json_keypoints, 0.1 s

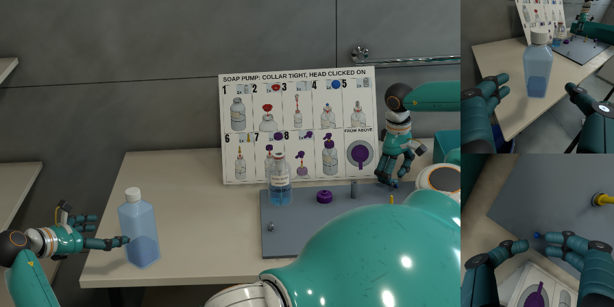R 444 -502 834, 2 -2 -100, -12 99 -2, 23, tips 0 -20 130, 12 19 131, -12 19 130. L 608 229 931, 22 -90 -37, -97 -23 -1, 90, tips 0 54 145, 12 -53 147, -12 -53 146. Base. Camera -578 674 1768, 73 -48 -48, -58 -81 -7
{"right": {"points": [442.1, -499.5, 954.0, 447.0, -522.6, 834.4, 441.9, -480.4, 833.6], "thumb": [0.0, -20.5, 129.5], "index": [11.5, 18.9, 130.6], "middle": [-11.5, 19.3, 130.4]}, "left": {"points": [581.6, 337.0, 975.9, 554.4, 216.0, 930.5, 661.6, 241.7, 931.7], "thumb": [0.0, 54.3, 145.3], "index": [11.5, -52.8, 146.6], "middle": [-11.5, -53.2, 146.4]}, "base": [0.0, 0.0, 0.000]}

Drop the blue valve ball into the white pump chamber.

{"right": {"points": [443.3, -501.9, 939.0, 446.5, -523.0, 819.1, 441.5, -481.0, 819.0], "thumb": [0.0, -20.7, 129.4], "index": [11.5, 18.5, 130.2], "middle": [-11.5, 18.6, 130.8]}, "left": {"points": [581.8, 336.8, 975.7, 554.3, 215.7, 930.4, 662.2, 241.6, 931.6], "thumb": [0.0, 55.0, 145.5], "index": [11.5, -53.3, 146.7], "middle": [-11.5, -53.4, 146.4]}, "base": [0.0, 0.2, 0.000]}
